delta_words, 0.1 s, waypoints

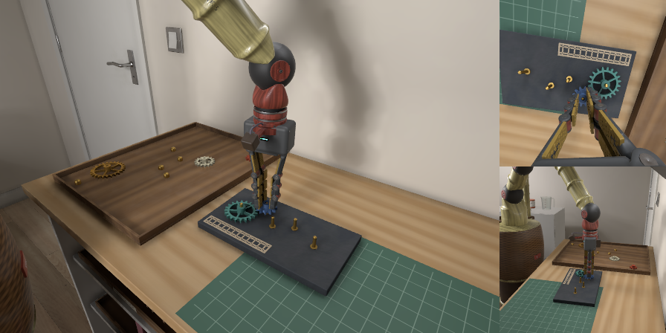R 39 381 558, 0 100 0, -90 0 43, 16. Camera 1277, 0 48 88, 100 0 0

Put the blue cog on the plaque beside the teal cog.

R down 4 near 1 tipaway 0 close 16
